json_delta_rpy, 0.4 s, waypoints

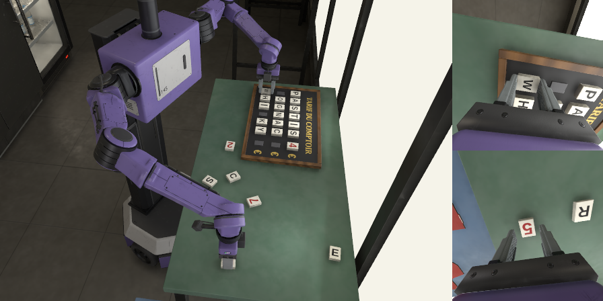R 599 -378 864, 0 0 -100, -49 87 0, 48. L 296 410 850, 0 1 -100, 92 40 0, 42. Base. Camera 896 -862 1896, -37 59 -72, 84 54 1

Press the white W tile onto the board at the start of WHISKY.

{"right": {"position": {"x": 1.1, "y": 0.7, "z": -0.6}, "rotation": {"roll": -0.1, "pitch": 0.1, "yaw": 0.0}}, "left": {"position": {"x": -0.8, "y": -0.6, "z": -17.0}, "rotation": {"roll": -0.1, "pitch": 0.1, "yaw": 0.0}, "grip": 0.34}}
